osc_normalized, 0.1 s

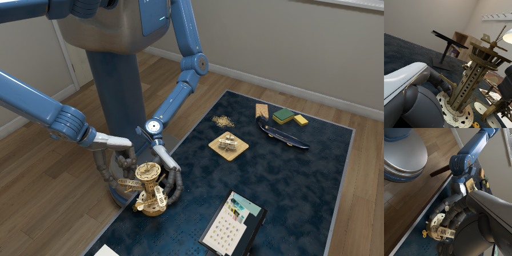R 378 -540 166, 41 -26 -87, 8 96 -25, 42, tips 21 35 177, 34 98 178, 9 98 178, -14 57 94, -30 56 85. L 461 -470 40, 13 -86 -49, -99 -11 -8, 85, tips 22 -4 177, 34 -95 179, 9 -126 178, -14 -61 80, -31 -59 73. Camera 895 -916 932, -38 63 -67, 86 51 -1

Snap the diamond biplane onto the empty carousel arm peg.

[0.002, 0.002, -0.007, 0.000, 0.000, 0.000, 0.39, 0.000, 0.000, 0.000, 0.000, 0.000, 0.000, 0.000, 0.000, 0.000, 0.000, 0.000, 0.000, 0.000, 0.000, 0.000, 0.000, 0.000, 0.000, 0.000, 0.000, 0.000, -0.04, 0.000, 0.000, 0.000, 0.000, 0.000, 0.000, 0.000, 0.000, 0.000, 0.000, 0.000, 0.000, 0.000, 0.000, 0.000]
